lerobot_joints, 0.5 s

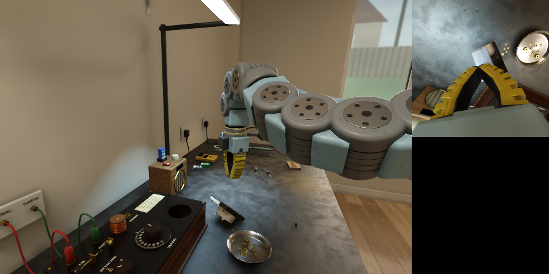R joints -15 9 -32 24 -66 -39 80, 519 314 136, 0 0 -100, -94 -35 0, 0. Torso joints 366. Base. Camera -90 409 415, 97 -1 -24, -1 -100 1
{"j1.pos": -14.9, "j2.pos": 8.8, "j3.pos": -32.0, "j4.pos": 23.5, "j5.pos": -66.1, "j6.pos": -39.4, "j7.pos": 80.3, "grip.pos": 0, "t1.pos": 366.4, "forward.pos": 0.0, "left.pos": 0.0, "turn_left.pos": 0.0}

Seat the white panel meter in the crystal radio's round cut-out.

{"j1.pos": -4.7, "j2.pos": 6.6, "j3.pos": -33.6, "j4.pos": 23.8, "j5.pos": -55.3, "j6.pos": -39.3, "j7.pos": 69.6, "grip.pos": 98, "t1.pos": 366.4, "forward.pos": -0.4, "left.pos": 0.1, "turn_left.pos": 0.0}
